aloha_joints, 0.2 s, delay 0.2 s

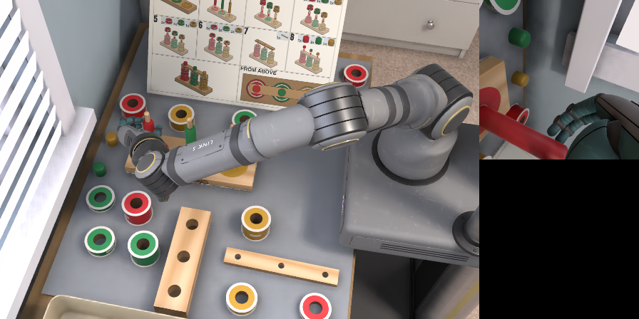R joints -45 58 -32 78 -49 56 49, 579 27 890, -16 -84 -51, 98 -19 0, 29, tips 12 18 105, 21 59 105, 7 59 105. Torso joints 525. Base. Camera 296 720 1848, 8 -56 -83, -99 -16 2
[-0.789, 1.019, -0.560, 1.356, -0.859, 0.979, 0.849, 0.36, 0.012, 0.018, 0.105, 0.021, 0.059, 0.105, 0.007, 0.059, 0.105, 0.525, 0.000, 0.000, 0.000]

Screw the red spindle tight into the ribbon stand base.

[-0.896, 0.925, -0.643, 1.602, -1.043, 0.719, 0.957, 0.38, 0.012, 0.017, 0.105, 0.020, 0.061, 0.105, 0.006, 0.061, 0.105, 0.525, 0.000, 0.000, 0.000]
